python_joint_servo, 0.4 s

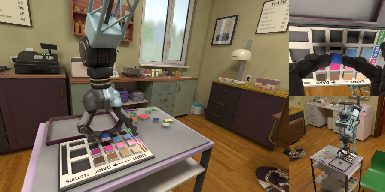R joints -52 57 -36 92 38 47 99, 698 317 52, -2 -7 -100, -15 -99 8, 20, tips 0 -24 158, 30 100 174, 0 20 160, -30 100 174. Torso joints 547. Base. Camera 301 490 329, 73 -62 -28, -62 -78 8
arm.servo_j([-0.905, 0.999, -0.630, 1.608, 0.662, 0.814, 1.728])
arm.gripper.move(0.020)
arm.move_thumb(0.000, -0.024, 0.158)
arm.move_index(0.030, 0.100, 0.174)
arm.move_middle(0.000, 0.020, 0.160)
arm.move_ring(-0.030, 0.100, 0.174)
torso.move(0.547)
base.move(0.000, 0.000, 0.000)

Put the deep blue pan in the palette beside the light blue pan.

arm.servo_j([-0.899, 1.016, -0.617, 1.608, 0.672, 0.796, 1.722])
arm.gripper.move(0.005)
arm.move_thumb(0.000, -0.022, 0.157)
arm.move_index(0.030, 0.104, 0.172)
arm.move_middle(0.000, 0.017, 0.159)
arm.move_ring(-0.030, 0.104, 0.172)
